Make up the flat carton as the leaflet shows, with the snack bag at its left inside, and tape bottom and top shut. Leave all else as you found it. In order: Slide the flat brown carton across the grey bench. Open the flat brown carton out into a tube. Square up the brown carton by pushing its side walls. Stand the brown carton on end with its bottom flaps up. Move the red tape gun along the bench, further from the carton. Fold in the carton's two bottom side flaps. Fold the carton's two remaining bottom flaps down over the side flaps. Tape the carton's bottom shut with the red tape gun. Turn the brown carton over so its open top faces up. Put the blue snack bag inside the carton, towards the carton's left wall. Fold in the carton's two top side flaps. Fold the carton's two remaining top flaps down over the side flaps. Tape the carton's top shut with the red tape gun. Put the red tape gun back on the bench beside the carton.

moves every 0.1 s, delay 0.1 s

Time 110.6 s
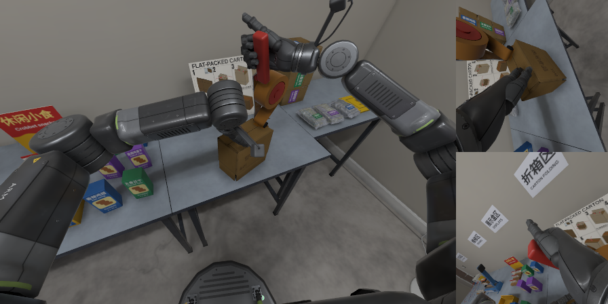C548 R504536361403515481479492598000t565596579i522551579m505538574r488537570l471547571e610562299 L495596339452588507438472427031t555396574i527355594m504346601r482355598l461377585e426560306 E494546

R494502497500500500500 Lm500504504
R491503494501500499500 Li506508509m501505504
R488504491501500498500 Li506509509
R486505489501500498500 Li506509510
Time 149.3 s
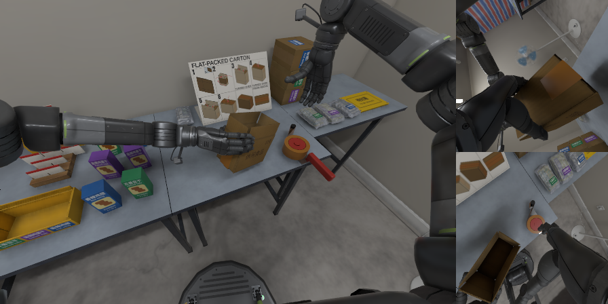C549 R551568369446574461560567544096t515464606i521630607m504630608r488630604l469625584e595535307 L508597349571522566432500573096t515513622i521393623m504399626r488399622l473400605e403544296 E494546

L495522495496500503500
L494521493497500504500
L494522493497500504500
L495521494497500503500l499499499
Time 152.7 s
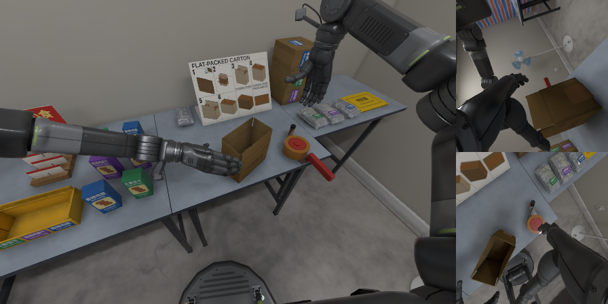C549 R551568369446574461560567544096t515464606i521630607m504630608r488630604l469625584e596535307 L494600336566540563429506571096t515527614i521379615m504379616r488379612l472382591e393532287 E494546

L487452496494496490500e483483478
Re500497499 L492457509499496483500e484507487
L496462521503495476500e485529496
L497468530506493472500
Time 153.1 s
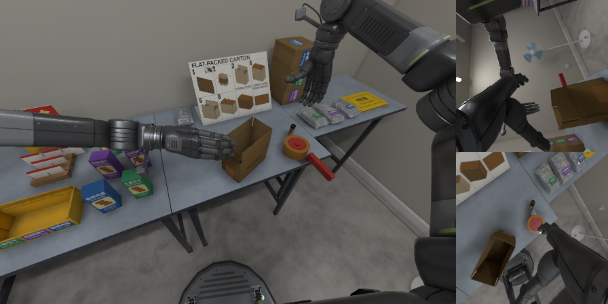C549 R551568369446574461560567544096t515464606i521630607m504630608r488630604l469625584e595534307 L490581337569532565428523566096t515527614i521379615m504379616r488379612l472382591e387532281 E494546

L496470534508491471500
L496472534507488471500
L494473534505486470500
L492477532503484471500
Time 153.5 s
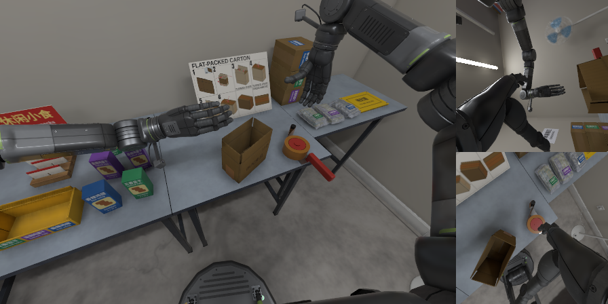C549 R551569369446575460561567543096t515464606i521630607m504630608r488630604l469625584e596534307 L488568350566499575433545559096t515527614i521379615m504379616r488379612l472382591e386550283 E494546

L489480532501482472500
L488483532499481473500
L486486532496480474500
R500499499 L484490532494480476500
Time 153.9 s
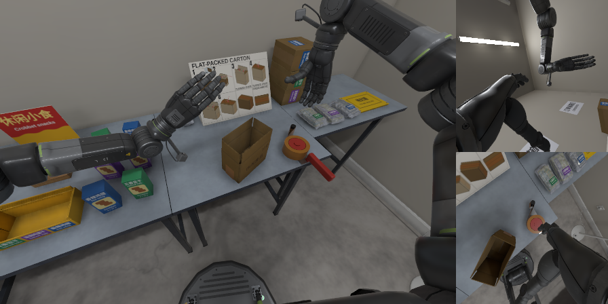C549 R551569369446575461561567544096t515464606i521630607m504630608r488630604l469625584e596534307 L483560365541478588443569544096t515527614i521379615m504379616r488379612l472382591e391566286 E494546

L482494531491479477500e519528508
L482498530489479478500e521523509
L482502530486479479500e522521509
L481506529484480480500e522518509
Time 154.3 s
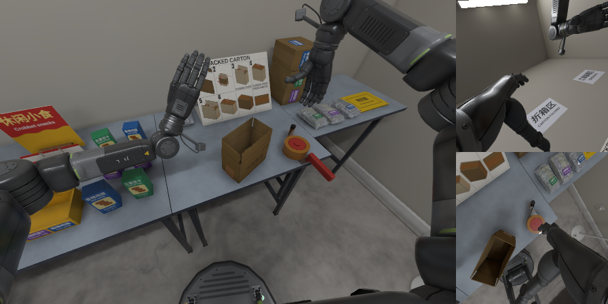C549 R551569369446575461561567544096t515464606i521630607m504630608r488630604l469625584e596534307 L474558378508483598459589519096t515527614i521379615m504379616r488379612l472382591e398576290 E494546

L480510528482481481500
L480513527480482482500
L481516526478483484500
L481519524476485485500e520502510
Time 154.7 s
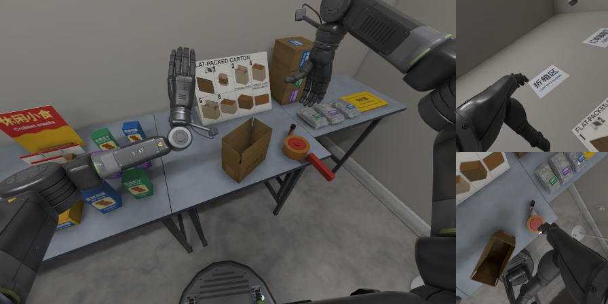C549 R551569369446575461560567544096t515464606i521630607m504630608r488630604l469625584e595534307 L465563390481510598483598487096t515527614i521379615m504379616r488379612l472382591e406581293 E494546

L481522523475486485500e519498510
L482523522474488485500e518496510
L483526521473490485500e518495511
L484527520473492485500e516493510
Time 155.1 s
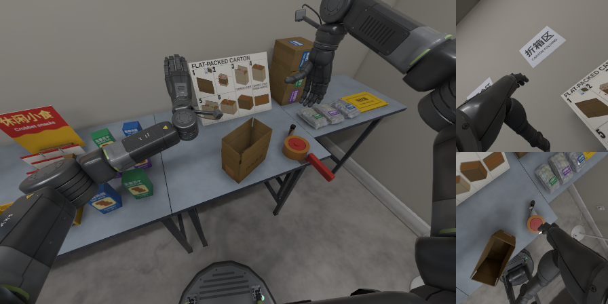C549 R551569369446575461560567544096t515464606i521630607m504630608r488630604l469625584e595534307 L457575399470547583508588453096t515527614i521379615m504379616r488379612l472382591e413580297 E494546

L485528519473493486500
L485529518472495486500
L487529515473496486500
L491518509483498490500
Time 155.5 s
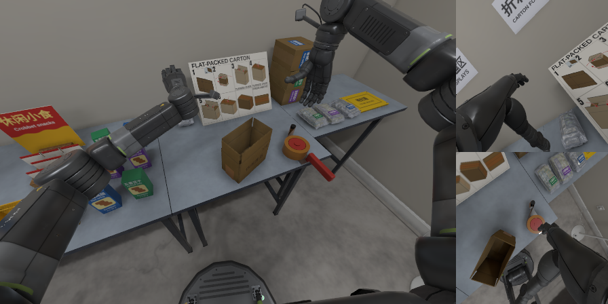C549 R551569369446575461560567544096t515464606i521630607m504630608r488630604l469625584e595534307 L451588406477580555529560425096t515527614i521379615m504379616r488379612l472382591e420576300 E494546

L496506502493499496500
hold
hold
hold
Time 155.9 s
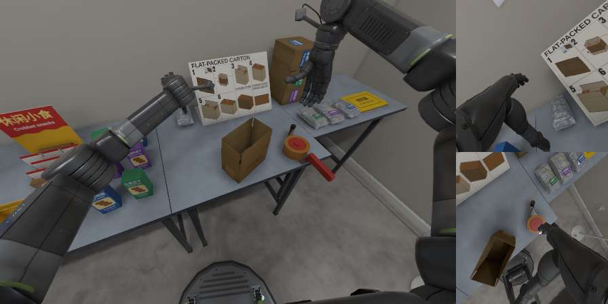C549 R551569368446574461560567544096t515464606i521630607m504630608r488630604l469625584e596534307 L450592407481587546533549420096t515527614i521379615m504379616r488379612l472382591e421575301 E494546

L498499498
L496499497 B501500498
L492499495500499500500 B502499495
L488499493500498500500 B503498492
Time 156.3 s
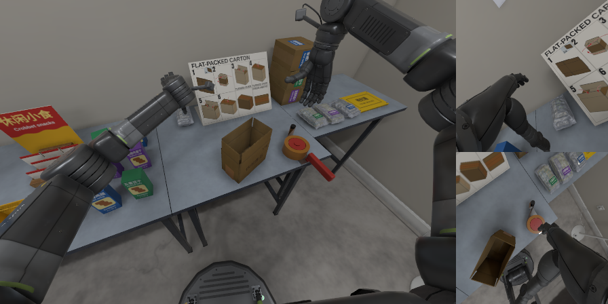C549 R551569369446575461560567544096t515464606i521630607m504630608r488630604l469625584e596534307 L449592407481587546533550420096t515527614i521379615m504379616r488379612l472382591e420576301 E494546

L485499491500497500500 B504498490
L482499489 B505497488
L478499487500497500500e481501492 B506497486
L475499485500496500500e479501491 B507496484
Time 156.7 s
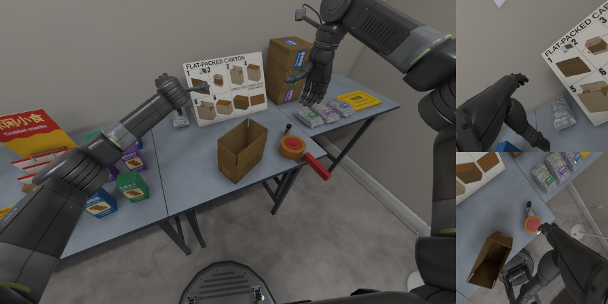C549 R551569369446575461560567544096t515464606i521630607m504630608r488630604l469625584e596534307 L443592403479587545536550421096t515527614i521379615m504379616r488379612l472382591e414577299 E494546

L474498483500496500500e478502489 B508496482
L471499481500496500500e477504487 B508496480
L470499479500496500500e476503485 B509496479
L468499477500495500500e475503484 B509495477
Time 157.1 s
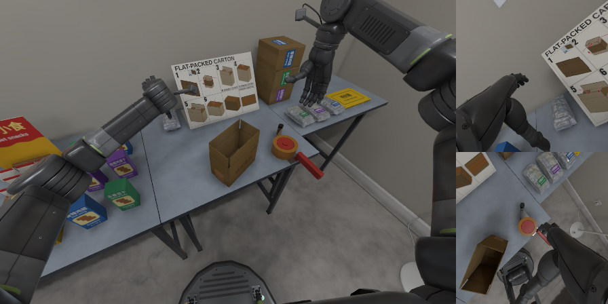C549 R551569369446574460560567543096t515464606i521630607m504630608r488630604l469625584e596534307 L432592396477587544540550423096t515527614i521379615m504379616r488379612l472382591e405578294 E494546

L467499476500495500500 B510495477
L468500475500495500500 B510495476
L467498475500495500500 B510495476
L467499474500495500500 B510495475
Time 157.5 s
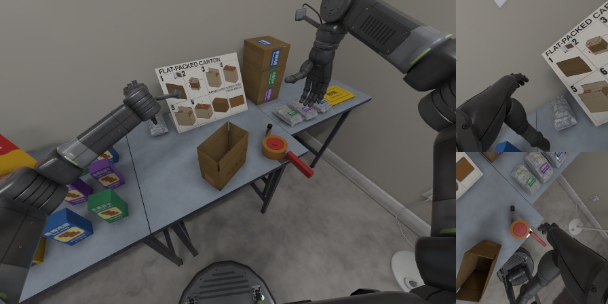C549 R551568369446574461560567543096t515464606i521630607m504630608r488630604l469625584e597534307 L419592387474586543545550426096t515527614i521379615m504379616r488379612l472382591e395579286 E494546

L468498473500495500500 B510495475
L470499473499495500500e478497479 B510495476
L470499473499494500500e479496479 B510495477
L473499474500495500500e481496479 B509495478
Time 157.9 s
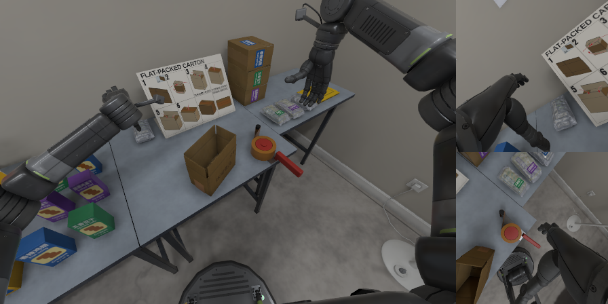C549 R551568369446575461560567544096t515464606i521630607m504630608r488630604l469625584e597534307 L406591376471587541550550430096t515527614i521379615m504379616r488379612l472382591e385579277 E494546

L475500475500495500500 B509495479
L476499476500496500500 B508496480
L478499478500496500500 B508496482
L481499480500497500500 B507497484
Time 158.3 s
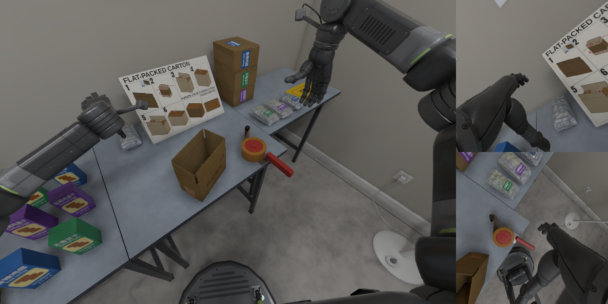C549 R551569369446574461560567543096t515464606i521630607m504630608r488630604l469625584e596534307 L396592366468587539555550433096t515527614i521379615m504379616r488379612l472382591e378578268 E494546

L484498482500497500500 B506497486
L487499485 B505498488
L489499487500498500500 B504498490
L492499490500498500500 B503498493
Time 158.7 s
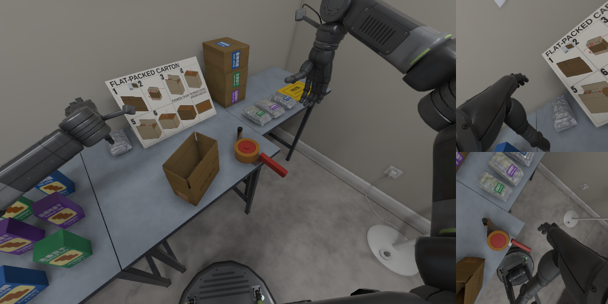C549 R551569369446574461560567544096t515464606i521630607m504630608r488630604l469625584e596534307 L390592360467586538557550435096t515527614i521379615m504379616r488379612l472382591e374577261 E494546

L495499494 B502499495
L498498496
hold
hold
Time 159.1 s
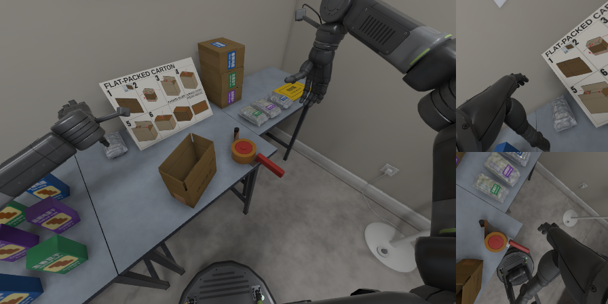C549 R551569369446575461560567543096t515464606i521630607m504630608r488630604l469625584e596534307 L388592358466587537558550436096t515527614i521379615m504379616r488379612l472382591e373576259 E494546

hold
hold
hold
L492510512497501498500t500496502i500505503m500504503r500504503l500502502
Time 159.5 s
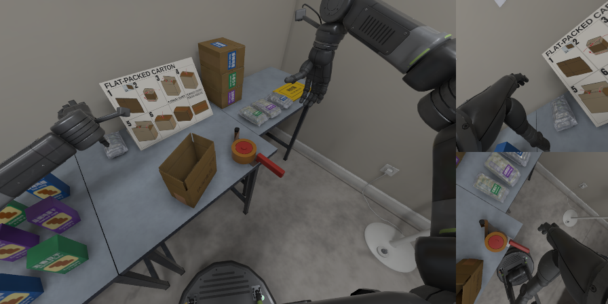C549 R551568369446575461561567544096t515464606i521630607m504630608r488630604l469625584e596534307 L388592358466587537558550436096t515527614i521379615m504379616r488379612l472382591e374577260 E494546

L483521526494501495500t500490506i500511507m500510507r500510507l500507507
L478528533493501493500t500489507i500512508m500512508r500512508l500509508
L478528534493501493500t500491505i500512507m500513506r500512506l500510508
L478527534493501494500i500513504m500513503r500513503l501510507
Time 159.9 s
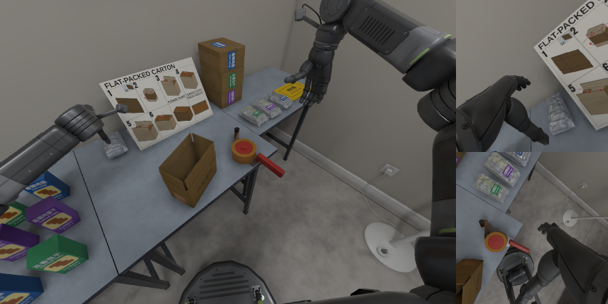C549 R551569369446575461561567543096t515464606i521630607m504630608r488630604l469625584e596534307 L381602369474592529561539431096t515517621i521391623m504391624r488391620l472391599e378579265 E494546

L479526533493502494500t500493503i500514502m500512501r500512501l501510506
L479526533493502494500t500489503i500507501m500506501r500506500l501510505
L480526531494501494500t500489502i500504500m500505500r500506500l500504502
L487516520496501496500t500492501m500504500
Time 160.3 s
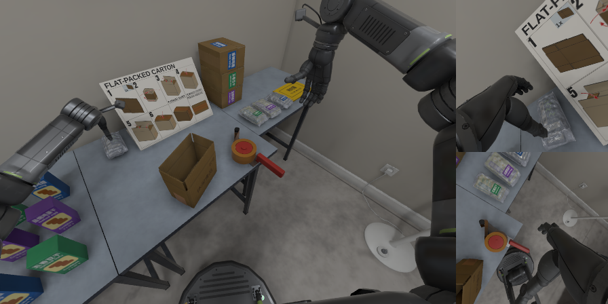C549 R551568369446575461561567544096t515464606i521630607m504630608r488630604l469625584e596534307 L372614382483597519562526426088t515505624i521404625m504402625r488402621l473402606e385579276 E494546

Lt500499500i500501500m500500499l500502501
Lt500494501i500504500m500502500l500502501
Lt500498500i500501500m500501500l499494497
L500499499t500496500i500502500l499497499
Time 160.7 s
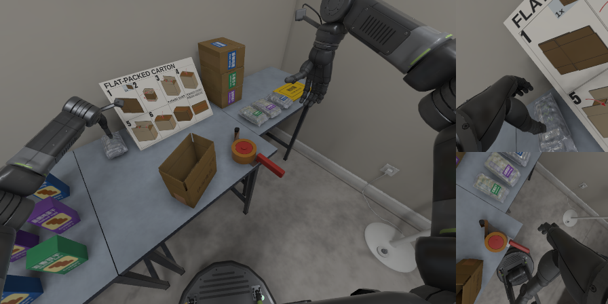C549 R551568369446575461561567544096t515464606i521630607m504630608r488630604l469625584e596534307 L371615384485597518562524425079t515500625i521407625m504405625r488405621l472402606e387579278 E494546

Lt500501499i500498500l500502501
hold
hold
hold
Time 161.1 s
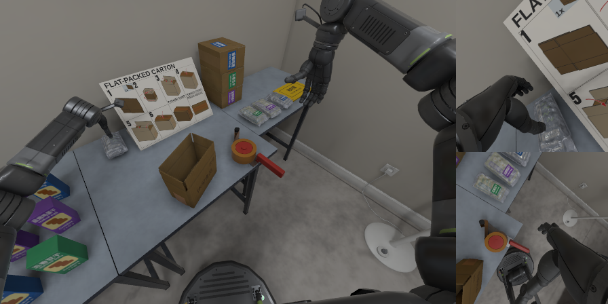C549 R551568369446575460561567544096t515464606i521630607m504630608r488630604l469625584e596534307 L371615384485597518562524425081t515501624i521406625m504405625r488405621l472404606e387579278 E494546

L501498499
hold
L501498500
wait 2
L501499499
L501506499498500498500
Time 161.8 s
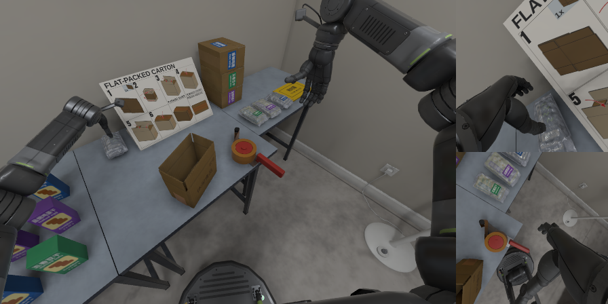C549 R551568369446575461561567544096t515464606i521630607m504630608r488630604l469625584e596534307 L371615385485597518562524425081t515501624i521406625m504405625r488405621l472404606e387579278 E494546

L501520498494500495500e507499508
L501528498492500494500
L500526499494500495500
L501521500496500496500
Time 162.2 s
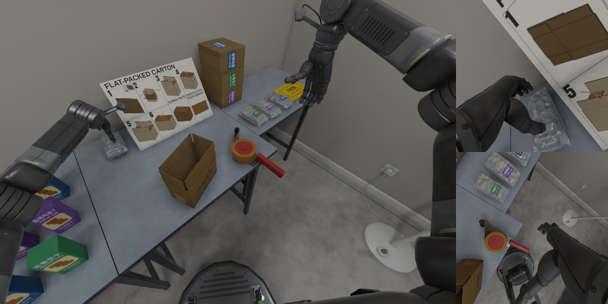C549 R551569369446575461561567544096t515464606i521630607m504630608r488630604l469625584e596534307 L372625384491599510563513424081t515501624i521406625m504405625r488405621l472404606e390580281 E494546

L500517499497499498500
L500517499498500498500
L500517499498500498500
L500514498
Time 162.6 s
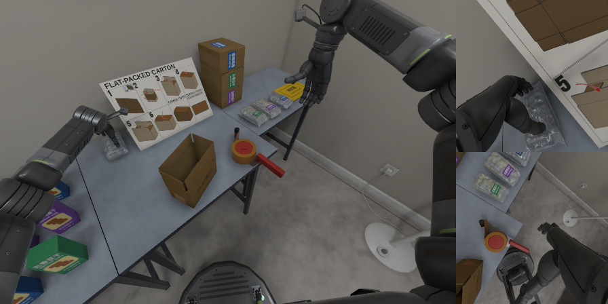C549 R551569369446575461561567544096t515464606i521630607m504630608r488630604l469625584e596534307 L371632384495600506564508424080t515501624i521405625m504405625r488405621l472404606e393581283 E494546

L500508499
L499504498499500500500
Lt500501501
Lt500502501
